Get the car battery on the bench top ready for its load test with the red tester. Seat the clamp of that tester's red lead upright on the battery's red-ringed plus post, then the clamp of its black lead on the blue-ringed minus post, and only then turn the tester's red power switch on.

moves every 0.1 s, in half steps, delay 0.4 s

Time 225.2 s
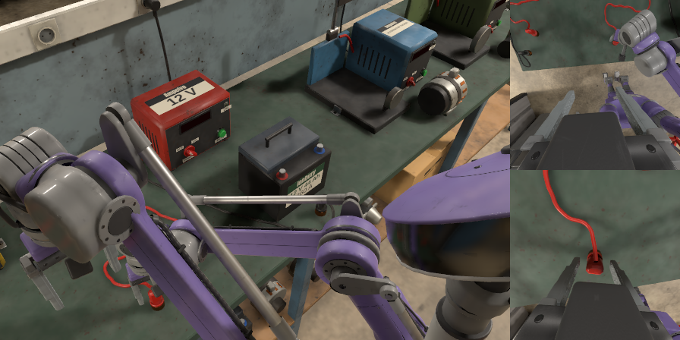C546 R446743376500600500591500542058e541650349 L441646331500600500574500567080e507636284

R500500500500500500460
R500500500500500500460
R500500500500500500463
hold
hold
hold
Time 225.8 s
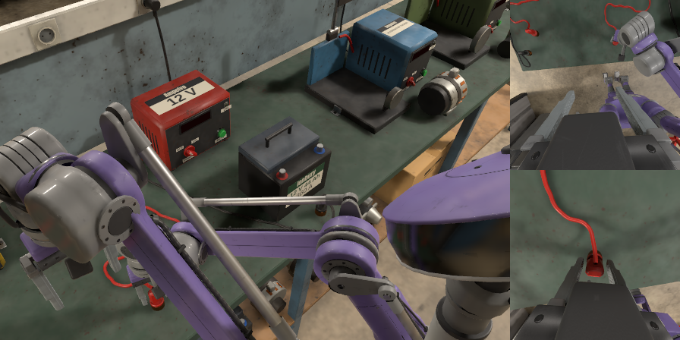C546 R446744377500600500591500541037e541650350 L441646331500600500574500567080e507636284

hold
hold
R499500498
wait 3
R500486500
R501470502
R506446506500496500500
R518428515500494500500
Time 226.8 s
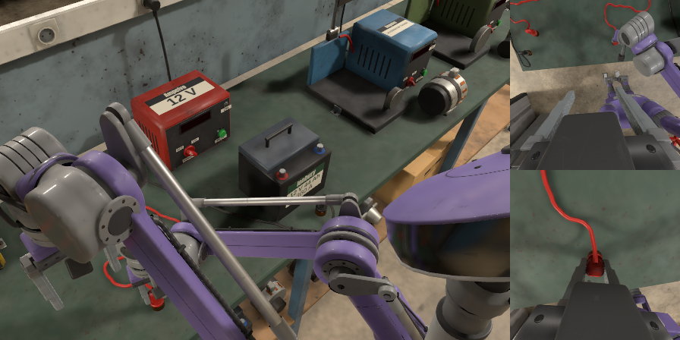C546 R446743376500600500591500541030e541650349 L441646331500600500574500567080e507636284

R537426534500486500500
R554434551500480500500
R564446562500476500500
R568454567500474500500
R570458569500474500500
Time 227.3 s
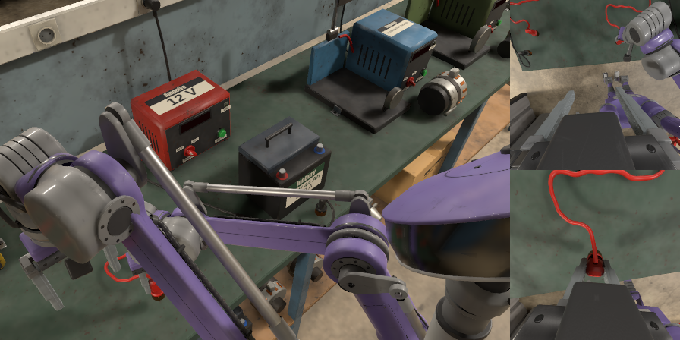C546 R448731379500600500589500545030e544648349 L441646331500600500574500567080e507636284

R570456567502474499500
R570456567502472499500
R569458569500472500500
R569458569500474500500
R570458567502474499500
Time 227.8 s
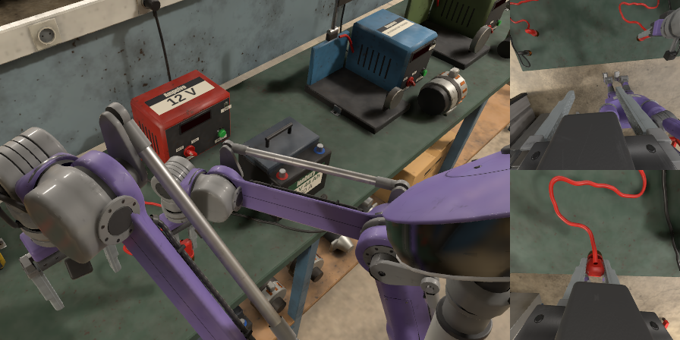C546 R466717396500600499577500564030e557642349 L441646331500600500574500567080e507636284

R570458567502474499500
R570458567502472499500
R568456567500472500500
R568458567500474500500
R570460569502474499500
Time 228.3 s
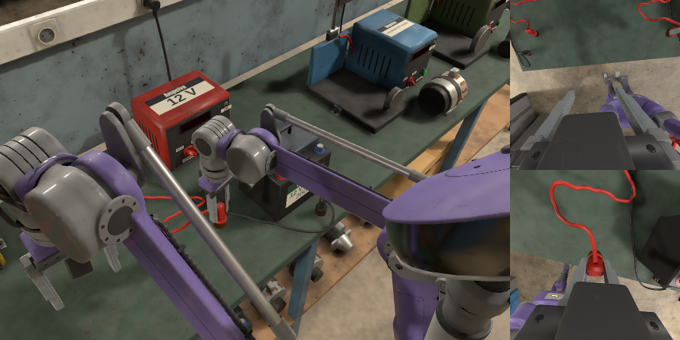C546 R485706414500600500558500581030e566639349 L441646331500600500574500567080e507636284

R570462569502472499500
R573472570500472500500
R574484572500474500500
R569494569502476499500
R558502558502478499500
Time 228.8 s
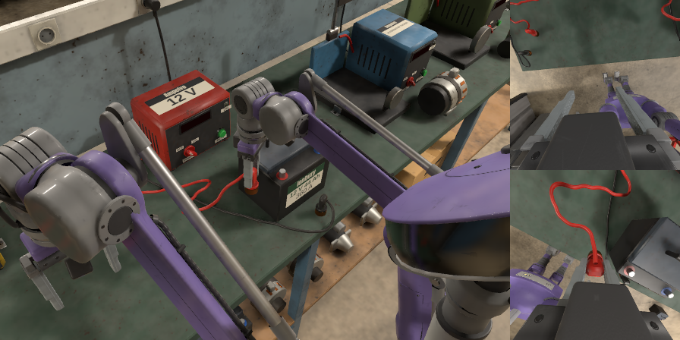C546 R504695432500600500536500593030e569638351 L441646331500600500574500567080e507636284

R538508536502486499500
R515512514
R503512503
R500510500
R500508500
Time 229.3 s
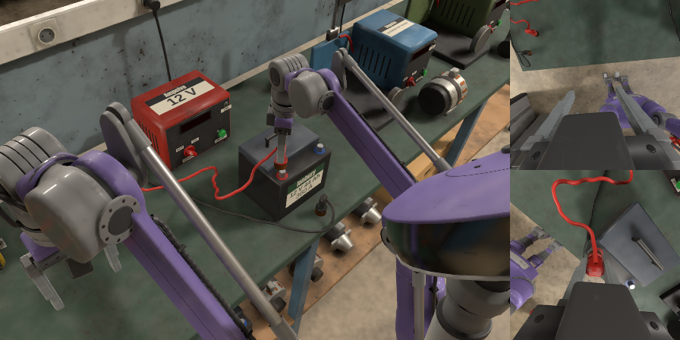C546 R522692449500600500514500599030e570640357 L441646331500600500574500567080e507636284

hold
hold
hold
R499502498
R499506498498500501500
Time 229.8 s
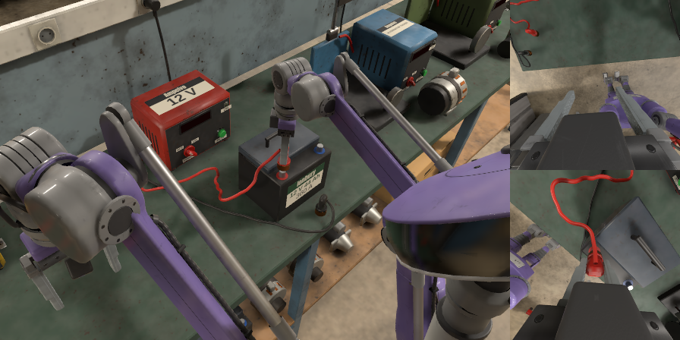C546 R523695450500600501513499599030e571640358 L441646331500600500574500567080e507636284

R499510498
R500512500
R500510500
R500508500
R500510500
R500510500
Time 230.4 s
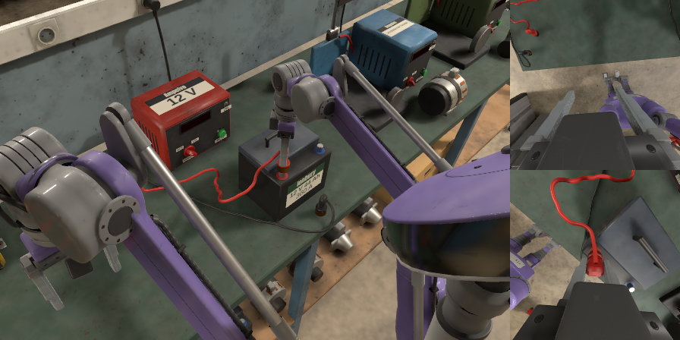C546 R523697449500600500513500599030e570640358 L441646331500600500574500567080e507636284

R500510500
R500510500
R500510500
R500510500
R500510500
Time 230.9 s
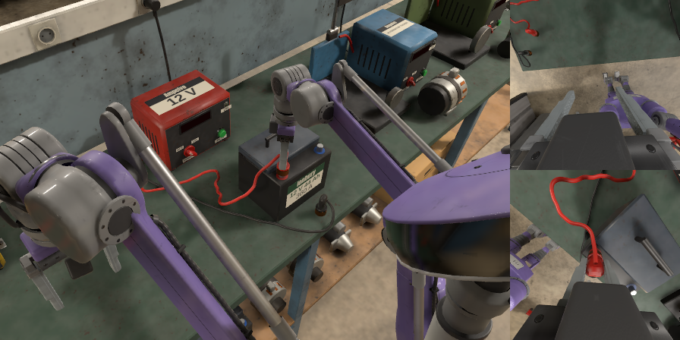C546 R523700449500600500513500599030e571640357 L441646331500600500574500567080e507636284

R500510500
R500508500
R500506500
hold
hold
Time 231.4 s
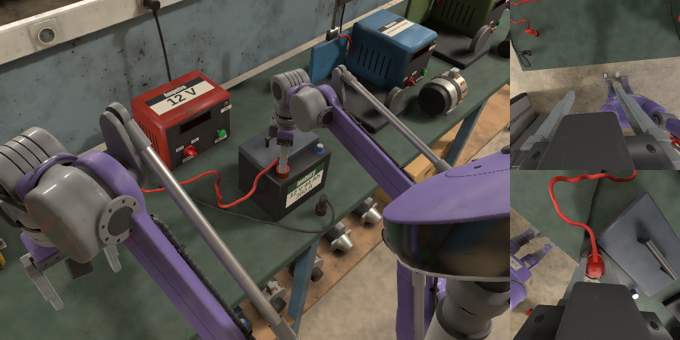C546 R523703449500600500513500599030e571640357 L441646331500600500574500567080e507636284

R500500500
hold
hold
hold
R500500500500500500528
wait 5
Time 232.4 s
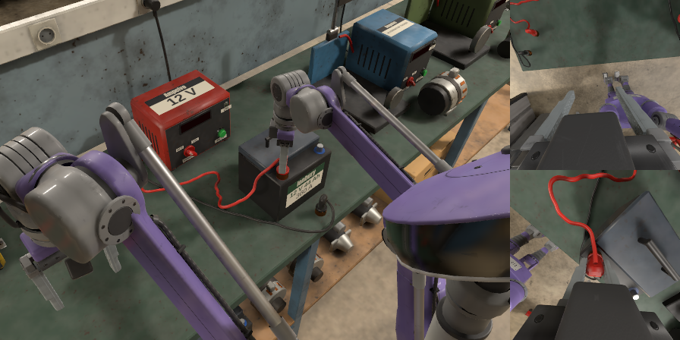C546 R523703449500600500513500599030e571640357 L441646331500600500574500567080e507636284

hold
hold
R500492500
R502480499
R515466501500506500500
R534462501500514500500
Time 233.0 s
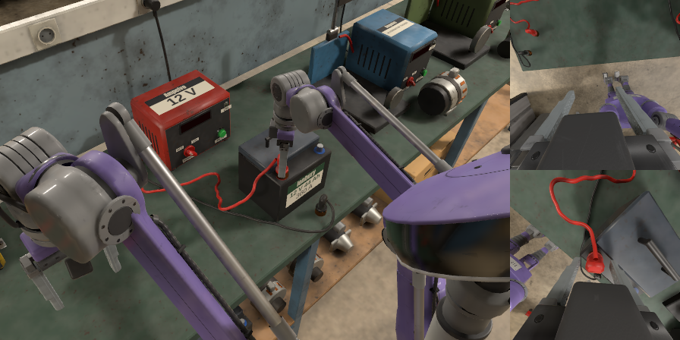C546 R523703449500600500513500599058e571640357 L441646331500600500574500567080e507636284

R563492504500526500500
R584532505500534500500
R595558505500538500500
R591566505500538500500
R577578503500536500500
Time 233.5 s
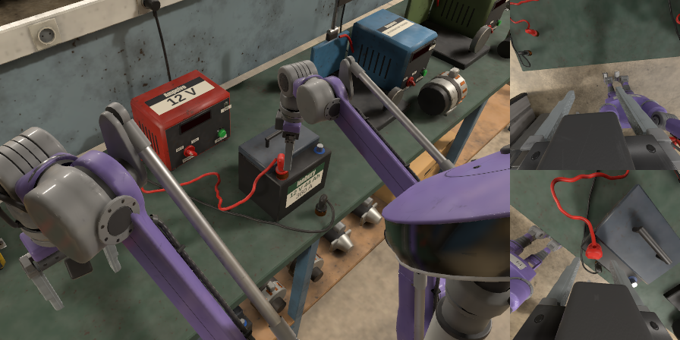C546 R528696449500600500521500598058e572639356 L441646331500600500574500567080e507636284

R560588502499532498500
R537586502499524498500
R518576502500518500500
R506554500500512500500
R500532500
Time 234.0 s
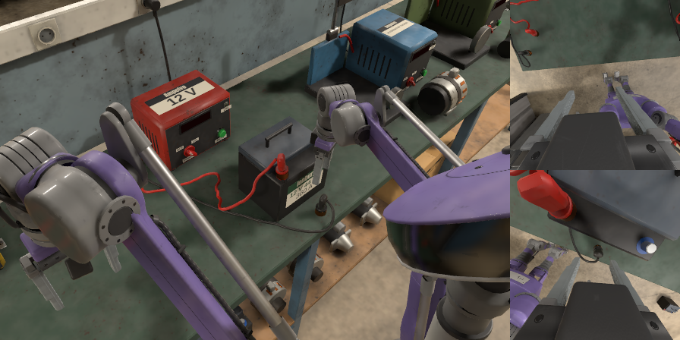C546 R550714450499600500552501585058e577637350 L441646331500600500574500567080e507636284

R498514501499502498500
hold
R500502500
hold
hold
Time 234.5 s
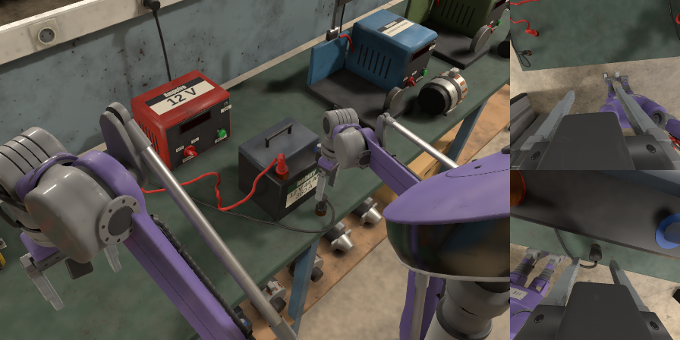C546 R554729450500600500562501578058e577638353 L441646331500600500574500567080e507636284

R500510500500490500500
R500524500502480499500
R500542500502476499500
R500556500500478500500
R500554500500486500500
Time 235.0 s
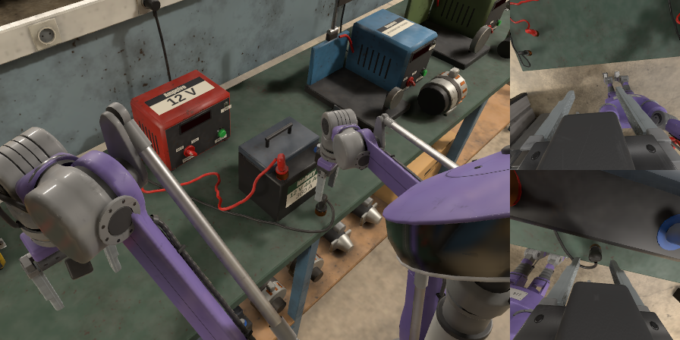C546 R554730450500600499562500579058e577638354 L441646331500600500574500567080e507636284

R500540500
R500522500
hold
hold
R500500500500500500460
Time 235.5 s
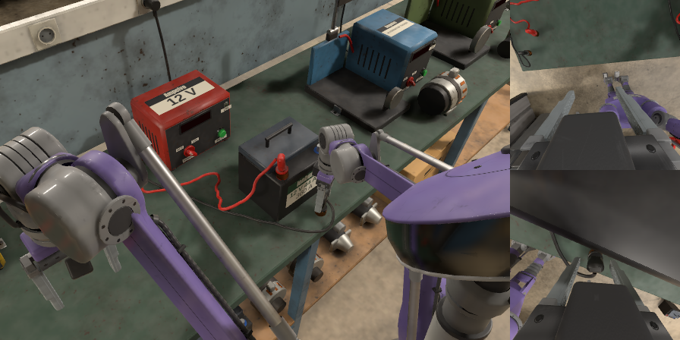C546 R554742450500600500547500588058e576639357 L441646331500600500574500567080e507636284

R500500500500500500460
R500500500500500500460
R500498500500500500460
R500500500500500500470
hold
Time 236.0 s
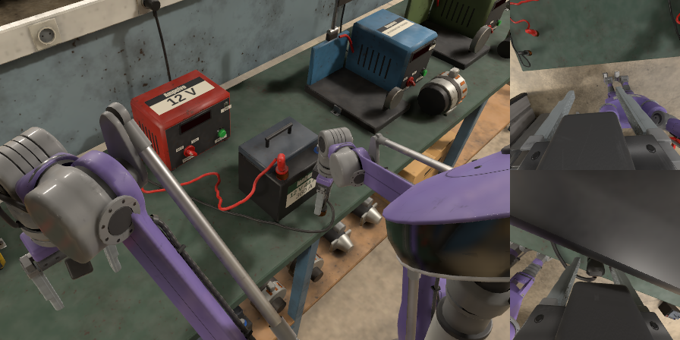C546 R554744450500600500547500588049e575640359 L441646331500600500574500567080e507636284

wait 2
R500486500
R500470500
R500444500
R500420500
R502404499500504500500
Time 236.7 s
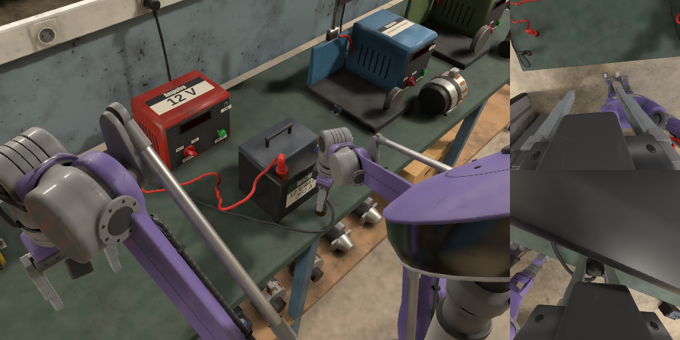C546 R554743450500600500547500588030e575640359 L441646331500600500574500567080e507636284

R502398499500506500500
R500396500500508500500
R500394500500512500500
R499396509501516502500
R496404525501518502500
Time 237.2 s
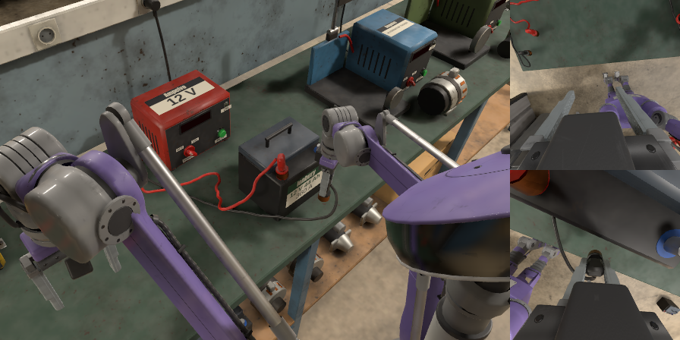C546 R554724450500600500549500587030e577637353 L441646331500600500574500567080e507636284

R491428554498520501500
R486456583498520501500
R484484601500518500500
R487500598502516499500
R494506561502510499500
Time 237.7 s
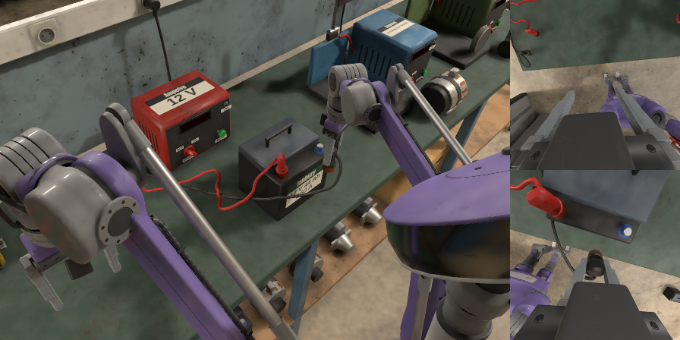C546 R553697454500600500561500580030e577637351 L441646331500600500574500567080e507636284

R499508522
R501506502
hold
R503502501
hold
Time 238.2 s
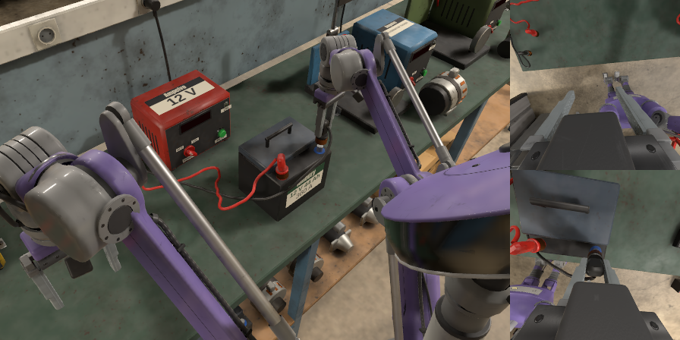C546 R550694475499600500571501570030e573648375 L441646332500600500574500567080e507636284

hold
hold
R502502499
R502506499
R504510499500500500500
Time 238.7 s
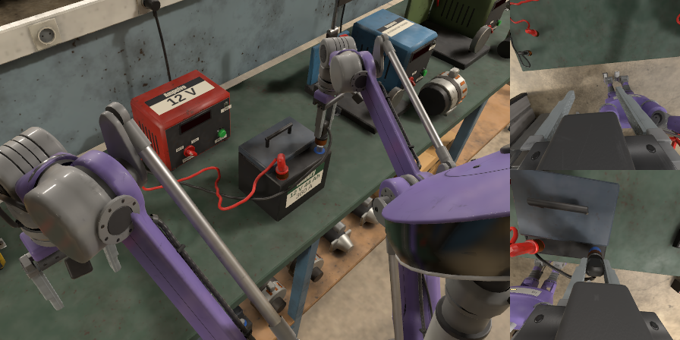C546 R550695475499600500571500570030e573648375 L441646331500600500574500567080e507636284

R504510499
R502510499
R502510499
R500510500
R500510500
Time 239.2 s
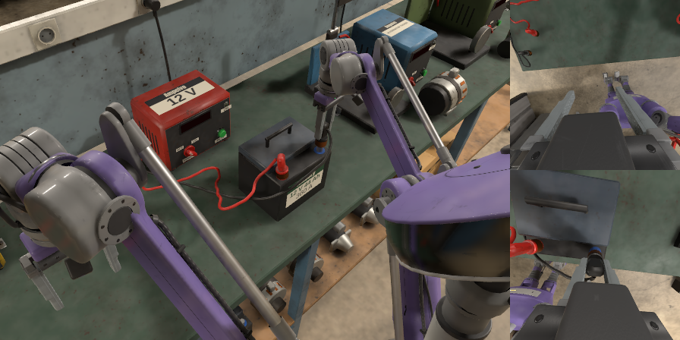C546 R551697474499600500571500570030e573647374 L441646331500600500574500567080e507636284

R501512497
R502512499
R500510500
R500510500
R500510500
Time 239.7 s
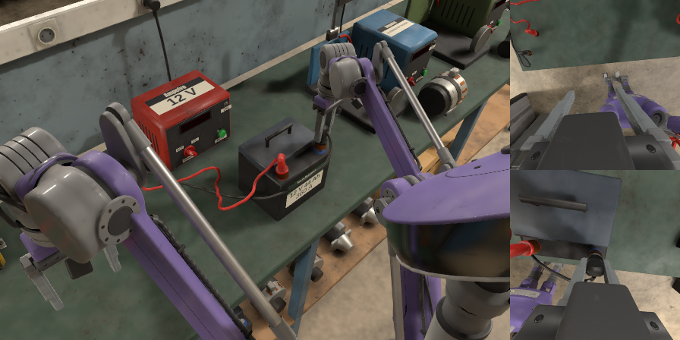C546 R551700474499600500571500570030e573647374 L441646331500600500574500567080e507636284

R502510499
R500508500
hold
hold
R500500500
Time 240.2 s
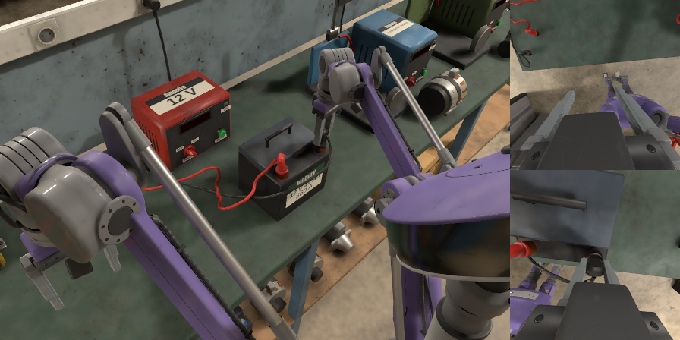C546 R551703474499600500571500570030e573647373 L441646331500600500574500567080e507636284

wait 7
R500500500500500500529
hold
hold
hold
hold
hold
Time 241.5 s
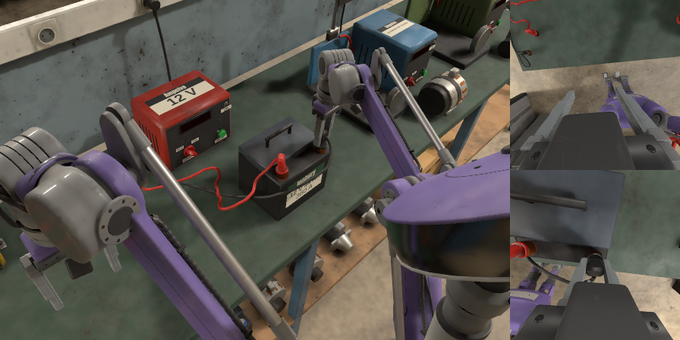C546 R551703474499600500571500570036e573647373 L441646331500600500574500567080e507636284

R500490500
R500474500
R496448499500498500500
R484428501502492499500
R451428504509480501500
R417444510513468502500
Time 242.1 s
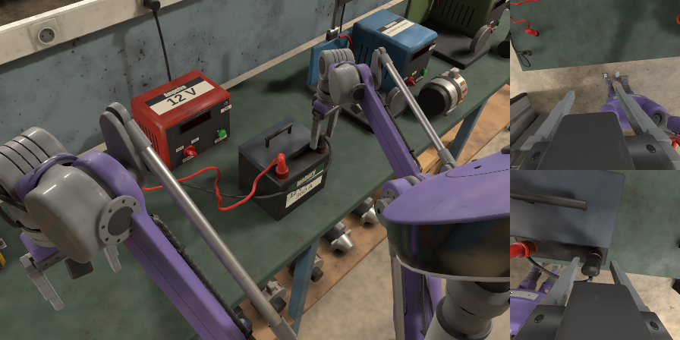C546 R551702474499600500571500570059e573647373 L441646331500600500574500567080e507636284

R392474512517458500500
R382502513520454502500
R379516512520452504500
R379518512520452504460
R380516514522454503460
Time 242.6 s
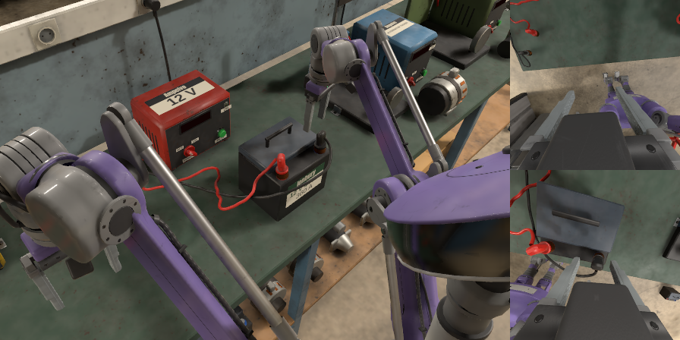C546 R541686475499600505561497579059e570650378 L441646331500600500574500567080e507636284

R378516515525454504460
R377516513525452506460
R377516511525454506468
R379516510525454504500
R379522512524454502500
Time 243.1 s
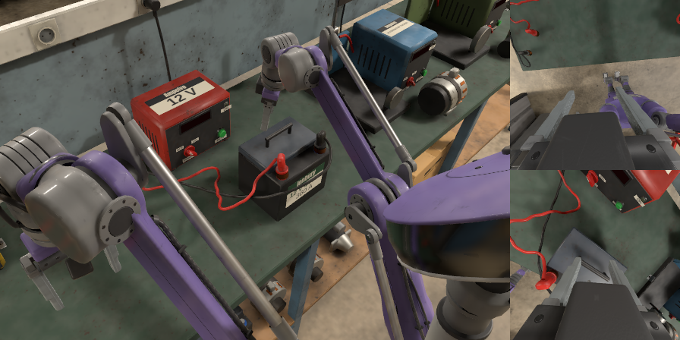C546 R509689480492597522522480596046e560654379 L441646331500600500574500567080e507636284

R386536512522452501500
R393552510520452502500
R415574506518456502500
R439592502513460502500
R466594499506468500500
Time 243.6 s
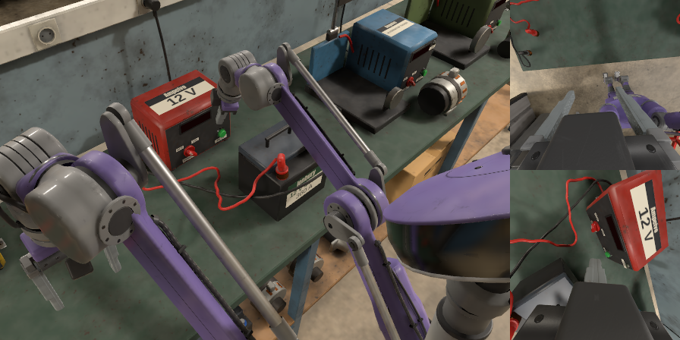C546 R476694483476590536481459589000e550661380 L441646331500600500574500567080e507636284

R485584499499478498500
R497562499494486496500
R501540497491492493500
R501518497
hold
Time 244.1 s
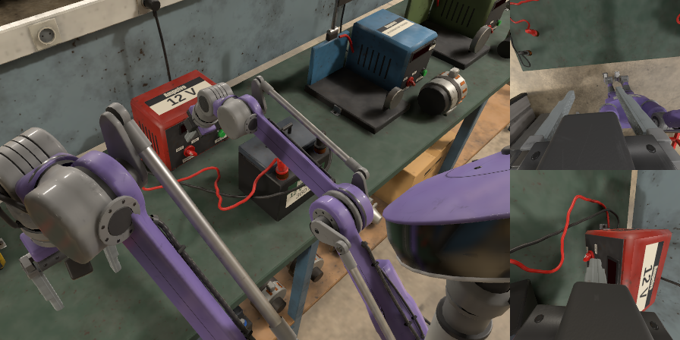C546 R456714485462585536450448570000e545666382 L441646331500600500574500567080e507636284

hold
hold
hold
R494514506
R489530510
R483538512
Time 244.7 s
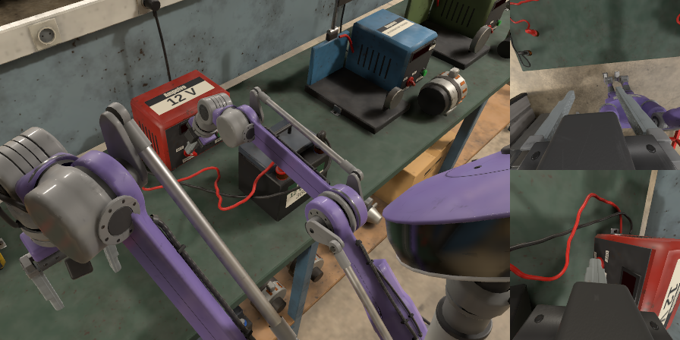C546 R456724484462588530444453568000e544669385 L441646331500600500574500567080e507636284

R483538512
R487532511
R495520510
R504504511
R511494513
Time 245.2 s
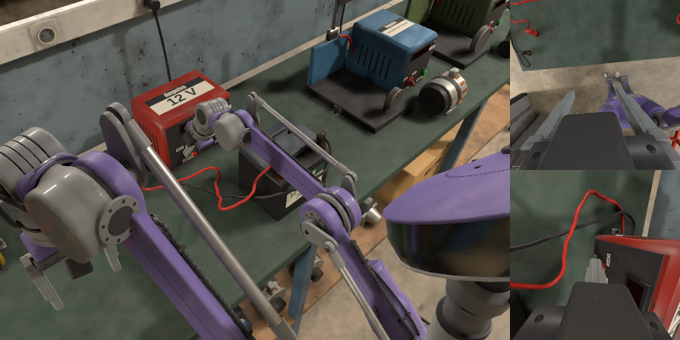C546 R453730487462588530444453568000e542673387 L441646331500600500574500567080e507636284

R515492514
R519492519
R519498519
R516502516
R510504511
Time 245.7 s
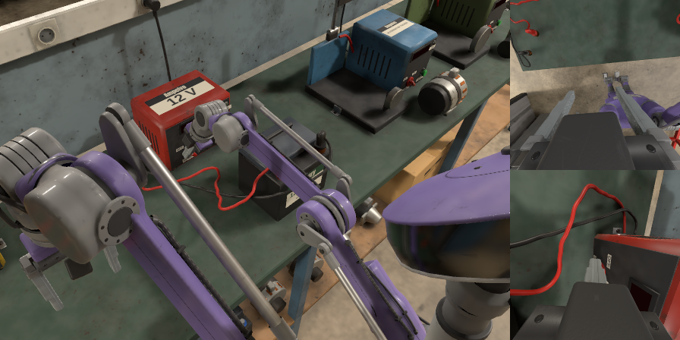C546 R453732489462588529444453568000e541678389 L441646331500600500574500567080e507636284

R506502506
R500494500
R496488495
R495490493
hold
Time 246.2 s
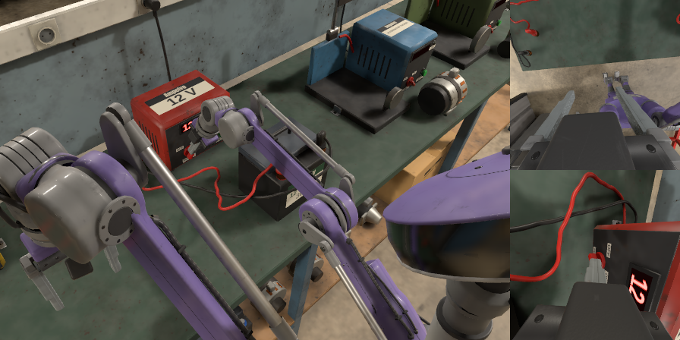C546 R456732492462588530444453568000e542679391 L441646331500600500574500567080e507636284

hold
hold
R505486496
R509470490
R519444481
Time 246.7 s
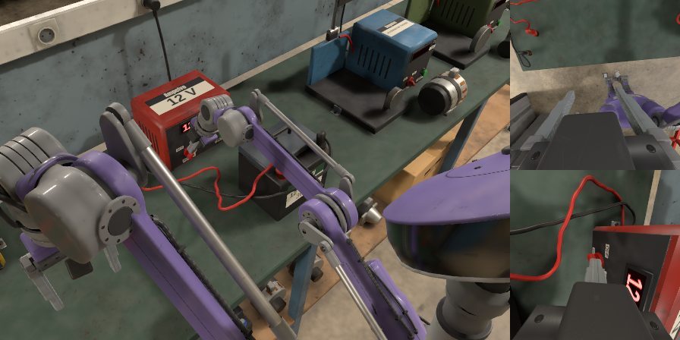C546 R456730491462588530444453568000e542678390 L441646331500600500574500567080e507636284

R529422473500500500540
R533408467500500500540
R534404465500500500540
R532406465500500500540
R529414469500500500540
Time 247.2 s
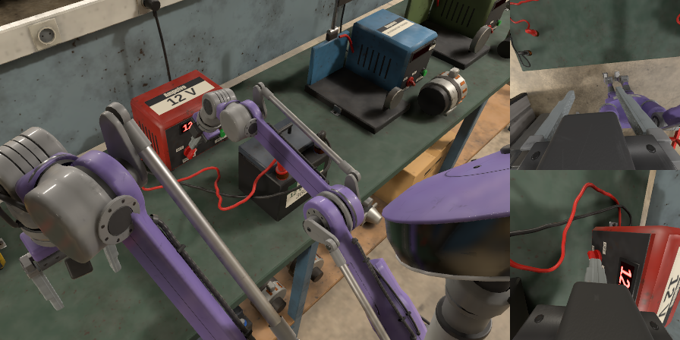C546 R459721489462588530444453568000e544674388 L441646331500600500574500567080e507636284

R522436478500500500540
R514460487500500500532
R506482494
hold
hold
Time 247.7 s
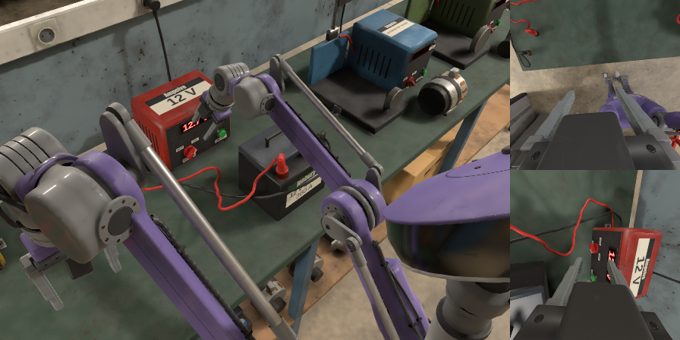C546 R467697480462588530444453568055e550660380 L441646331500600500574500567080e507636284

hold
hold
hold
hold
hold
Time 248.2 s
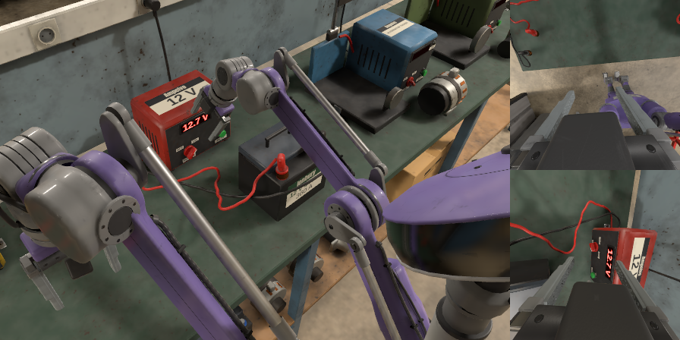C546 R468693478462588530444453568080e551659379 L441646331500600500574500567080e507636284

hold
hold
hold
hold
hold
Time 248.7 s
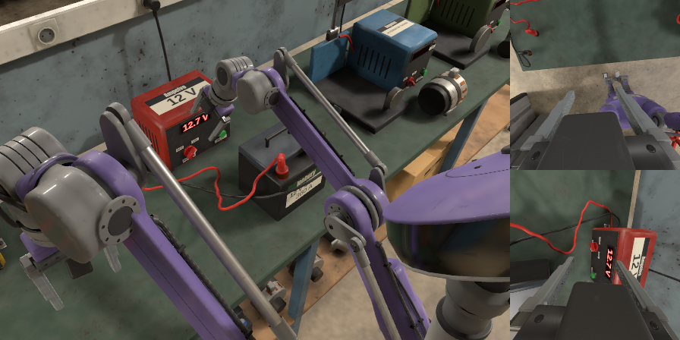C546 R468694478462588530444453568080e551659379 L441646331500600500574500567080e507636284

done
